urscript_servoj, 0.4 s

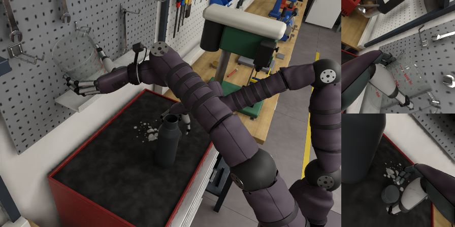R joints -1 18 5 117 -60 17 43, 630 -200 53, 0 0 -100, 98 18 0, 74, tips 15 -2 140, 24 86 140, 6 87 140, -9 33 70, -22 32 63. L joints -26 47 2 38 97 -57 -1, 865 69 419, 99 -11 6, -13 -87 47, 111, tips 15 24 137, 21 -102 141, 4 -102 140, -12 -102 136, -28 -100 121. Torso joints 529. Camera 369 573 826, 28 -71 -65, -89 -45 12
servoj([-0.0117, 0.3144, 0.0949, 2.0408, -1.0502, 0.3023, 0.7438]) # right
rq_move(91) # right
set_thumb([0.015, -0.002, 0.140]) # right
set_index([0.024, 0.086, 0.140]) # right
set_middle([0.006, 0.087, 0.140]) # right
set_ring([-0.009, 0.033, 0.070]) # right
set_little([-0.022, 0.032, 0.063]) # right
servoj([-0.4493, 0.8240, 0.0377, 0.6611, 1.6854, -0.9971, -0.0194]) # left
rq_move(6) # left
set_thumb([0.015, 0.024, 0.137]) # left
set_index([0.021, -0.102, 0.141]) # left
set_middle([0.004, -0.102, 0.140]) # left
set_ring([-0.012, -0.102, 0.136]) # left
set_little([-0.028, -0.100, 0.121]) # left
set_torso([0.529])

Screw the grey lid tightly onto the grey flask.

servoj([-0.0888, 0.3518, -0.0455, 2.0828, -1.2372, 0.2041, 0.9247]) # right
rq_move(129) # right
set_thumb([0.015, 0.004, 0.140]) # right
set_index([0.024, 0.081, 0.140]) # right
set_middle([0.006, 0.081, 0.140]) # right
set_ring([-0.009, 0.032, 0.070]) # right
set_little([-0.022, 0.032, 0.062]) # right
servoj([-0.4553, 0.8342, 0.0417, 0.6387, 1.6891, -1.0058, -0.0320]) # left
rq_move(0) # left
set_thumb([0.015, 0.026, 0.136]) # left
set_index([0.021, -0.106, 0.140]) # left
set_middle([0.004, -0.105, 0.140]) # left
set_ring([-0.012, -0.105, 0.136]) # left
set_little([-0.028, -0.104, 0.121]) # left
